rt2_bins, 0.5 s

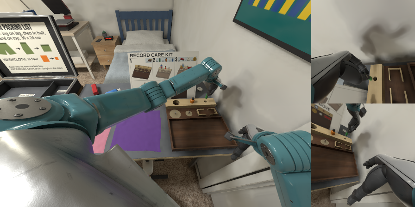R 459 -79 148, 1 0 -100, 100 0 1, 96, tips 15 -12 123, 21 106 124, 4 106 125. L 701 118 110, -1 0 -100, -99 15 1, 1, tips 16 -38 124, 21 -49 124, 3 -58 126. Base. Head 40 49. Camera 136 50 560, 51 43 -75, 64 -76 0

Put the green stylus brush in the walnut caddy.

0 128 128 128 128 128 128 0 128 128 128 128 128 128 128 128 128 130 125 116 128 128 128 255 128 131 129 127 126 129 128 128 128 128 128 128 128 128
